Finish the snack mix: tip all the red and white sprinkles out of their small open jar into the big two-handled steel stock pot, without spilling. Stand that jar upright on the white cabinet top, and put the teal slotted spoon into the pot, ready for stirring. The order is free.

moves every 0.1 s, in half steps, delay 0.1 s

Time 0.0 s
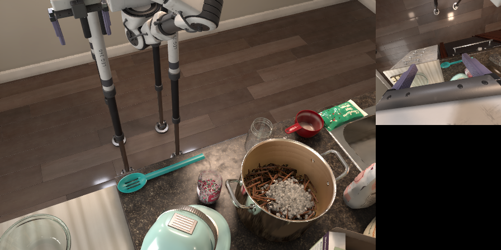C552 R433637431500600500593500536110e511623441

hold
R508516500504490501500
R524540501507476504500
R544570501513456507500
R557594499517440511500
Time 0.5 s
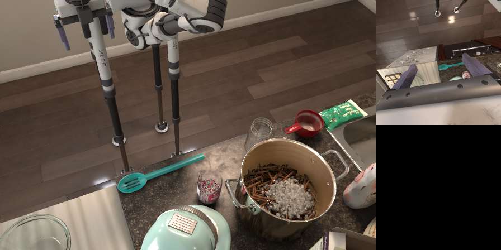C552 R436642431498600503589500545110e514625442

R564608498520430517500e600568567
R566612495519428521500
R568610494514426522500
R566608489513426524500
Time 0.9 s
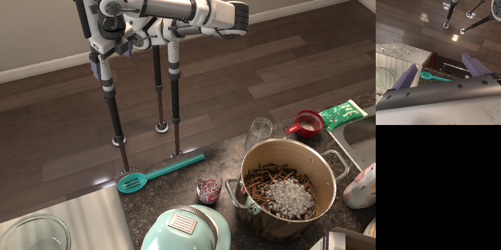C552 R448664430483598512558500582110e533638454

R566606484510426527500e575596618
R569604478507426527500e562596631
R570600474503424528500
R570596468499426530500
